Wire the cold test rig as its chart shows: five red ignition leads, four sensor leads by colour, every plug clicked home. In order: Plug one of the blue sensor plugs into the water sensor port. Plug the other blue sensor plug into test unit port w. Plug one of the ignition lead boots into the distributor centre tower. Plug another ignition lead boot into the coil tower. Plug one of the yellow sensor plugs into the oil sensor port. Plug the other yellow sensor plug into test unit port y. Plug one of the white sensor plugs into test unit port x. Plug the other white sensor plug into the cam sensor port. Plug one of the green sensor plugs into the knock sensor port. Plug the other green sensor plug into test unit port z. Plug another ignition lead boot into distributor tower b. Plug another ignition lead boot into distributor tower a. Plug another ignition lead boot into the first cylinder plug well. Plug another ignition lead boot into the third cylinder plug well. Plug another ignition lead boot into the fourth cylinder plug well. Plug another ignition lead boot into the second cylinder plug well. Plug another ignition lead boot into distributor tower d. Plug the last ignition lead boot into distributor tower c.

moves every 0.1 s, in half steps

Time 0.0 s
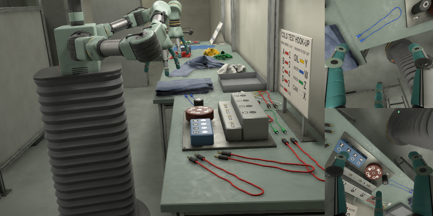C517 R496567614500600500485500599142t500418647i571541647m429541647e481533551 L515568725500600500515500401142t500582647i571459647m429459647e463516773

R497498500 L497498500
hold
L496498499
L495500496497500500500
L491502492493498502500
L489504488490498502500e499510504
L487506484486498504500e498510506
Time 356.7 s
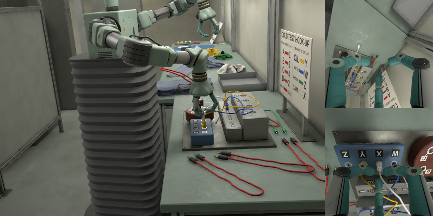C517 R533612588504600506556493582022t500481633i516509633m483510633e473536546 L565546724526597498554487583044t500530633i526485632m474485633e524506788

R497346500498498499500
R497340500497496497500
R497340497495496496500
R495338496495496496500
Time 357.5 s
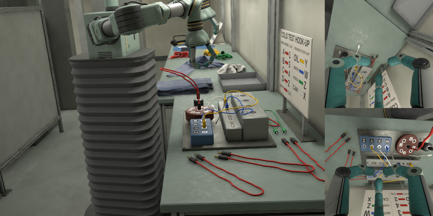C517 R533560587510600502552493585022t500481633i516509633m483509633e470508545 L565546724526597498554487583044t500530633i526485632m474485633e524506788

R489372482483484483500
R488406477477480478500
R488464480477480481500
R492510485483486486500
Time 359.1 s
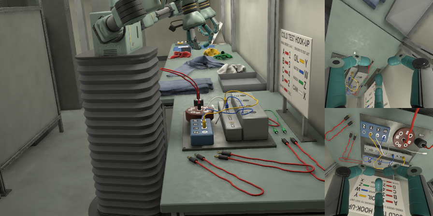C517 R536546605524597489539501592022t500481633i516509633m483509633e470502562 L569546747526597498552488584044t500530633i526485632m474485633e526507808

B499522502
hold
hold
hold
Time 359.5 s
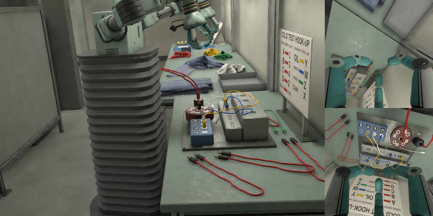C517 R536547605524597491539499592022t500481633i516509633m483509633e469503566 L569545747526597499553487584044t500530633i526485632m474485633e528505811

hold
hold
hold
hold
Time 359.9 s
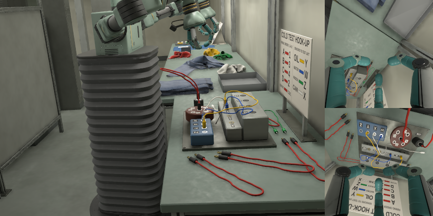C517 R537546608524597490539500592022t500481633i516509633m483509633e471502567 L569546749526597498552488584044t500530633i526485632m474485633e527506813

hold
hold
hold
hold
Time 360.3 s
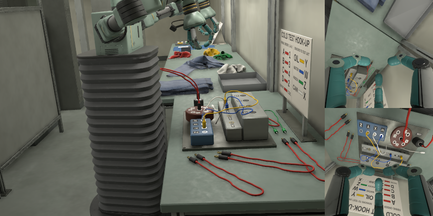C517 R537547606524597490539500592022t500481633i516509633m483509633e470502567 L569546748526597499553487584044t500530633i526485632m474485633e527506812

hold
R498494506i501501500
R501480511502506501500t500493500i506504500m494504500
R504466519504512501500
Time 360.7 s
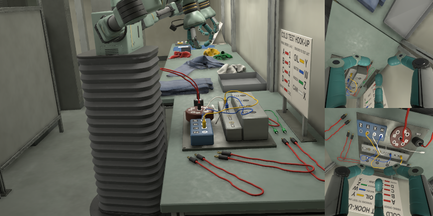C517 R537546607523597490539500592025t500479633i518510633m482510633e471502567 L569546749526597498552487584044t500530633i526485632m474485633e527506812

R514454546509526502500m495503500
R523452575512538505500
R534464602513546506500
R539478617513548506500
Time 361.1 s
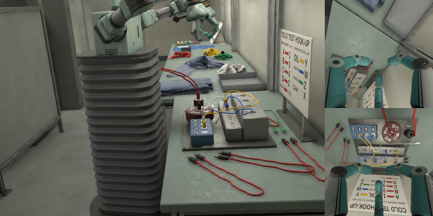C517 R540539616520598492555496584036t500474633i522513633m478513633e478493573 L569546748526597499552487584044t500530633i526485632m474485633e527506812

R541498624512546508500
R541512624512546508500
R540528623510544506500
R540540620510544506500
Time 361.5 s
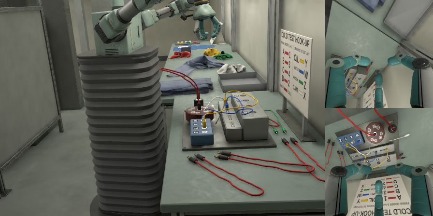C517 R548541639513599494577494564036t500474633i522513633m477513633e492486587 L569546749526597498552487584044t500530633i526485632m474485633e527506812

R538554616509542505500
R538566613509542505500
R534578608509540505500
R534588602509538505500
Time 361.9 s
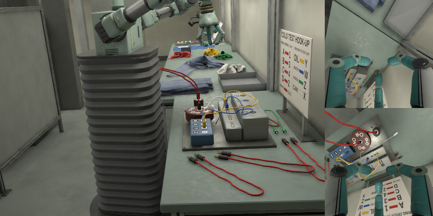C517 R554553657508600496590495544036t500474633i522513633m477513633e505486602 L569546749526597498552487584044t500530633i526485632m474485633e527506812

R530600594509534505500e572564576
R528610584506532505500
R523618575505530504500
R520626566505530504500
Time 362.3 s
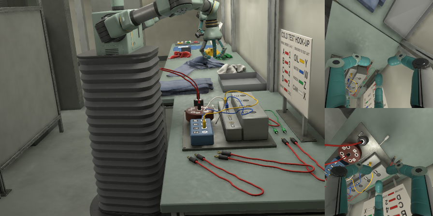C517 R559571671504600497596497527036t500474633i522513633m477513633e515496615 L569546749526597498552487584044t500530633i526485632m474485633e527506812

R517632557505526504500
R514638549505524504500
R512642539503520503500
R508646531503518503500
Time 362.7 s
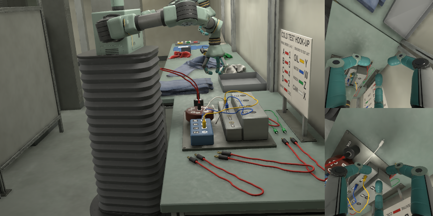C517 R562593680501600499599499514036t500474633i522513633m477513633e522511624 L569546749526597498552487584044t500530633i526485632m474485633e527506812

R505646522502516501500
R503644515502514501500
R499622510
R499594504
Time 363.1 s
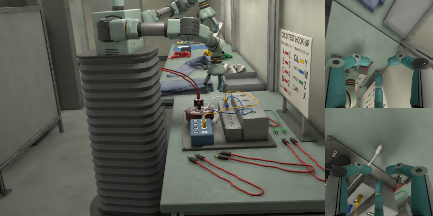C517 R562614682499600499600501507036t500474633i522513633m477513633e524528629 L569546749526597498552487584044t500530633i526485632m474485633e527506812

R497556500
hold
R497506497
hold
hold
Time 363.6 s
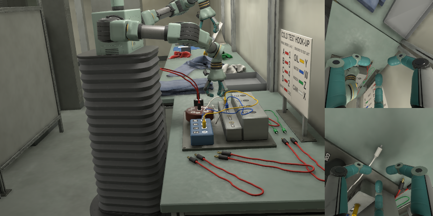C517 R563621682500600499600500506036t500474633i522513633m477513633e524533631 L569546749526597498552487584044t500530633i526485632m474485633e527506812

hold
hold
R497496497
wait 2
R492512506
R489530517
R484546525500498500500
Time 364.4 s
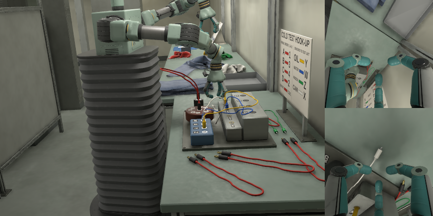C517 R562623683500600500600500506036t500474633i522513633m477513633e524534631 L569546749526597498552487584044t500530633i526485632m474485633e527506812

R482550527
R481550529
R482548527501498498500
R486546520
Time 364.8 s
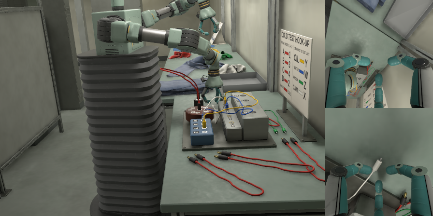C517 R559632689500600500600500507036t500474633i522513633m477513633e524541636 L569546749526597498552487584044t500530633i526485632m474485633e527506812

R492542509
R496534502
R496526499t500506500i496498500m504498500
R494514498t500513500i490494500m511494500
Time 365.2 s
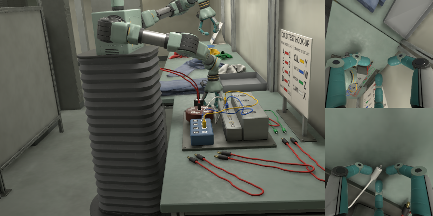C517 R559638689500600500600500508031t500477633i521512633m479512633e523546638 L569546749526597498552487584044t500530633i526485632m474485633e527506812

R491506498t500512500i490494500
R488502498t500510500i490494500m510494500
R488502498t500498498i498498497m502498497
R488504498t500501495i494495493m506495493
